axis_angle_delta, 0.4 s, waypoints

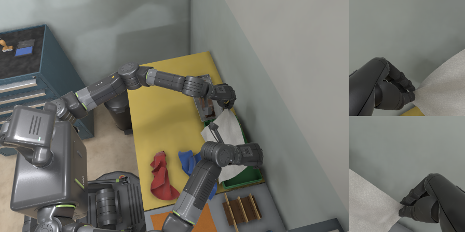R 722 -119 232, 25 0 -97, 97 -2 25, 0, tips 15 40 126, 21 53 126, 3 49 127, -12 47 122, -28 49 109. L 727 119 223, 25 0 -97, -97 1 -25, 0, tips 15 -40 125, 22 -52 126, 4 -51 125, -12 -47 121, -27 -48 110. Base. Camera 431 -357 1037, 7 51 -86, 97 -23 -6

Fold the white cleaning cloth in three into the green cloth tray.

right position: 2.0 0.0 1.2; rotation: -0.25 -0.97 0.03 1.1; thumb: 0.2 2.3 -0.8; index: -0.1 -1.1 -0.4; middle: 0.1 -0.6 -0.3; ring: 0.0 0.1 -0.1; little: 0.0 0.0 0.0
left position: 2.1 0.0 1.0; rotation: -0.01 -1.00 0.01 1.2; thumb: 0.2 -1.8 -0.7; index: -0.1 1.0 -0.4; middle: 0.0 0.4 -0.2; ring: 0.0 -0.1 0.0; little: 0.0 0.0 0.0
base: 0.0 0.0 0.0
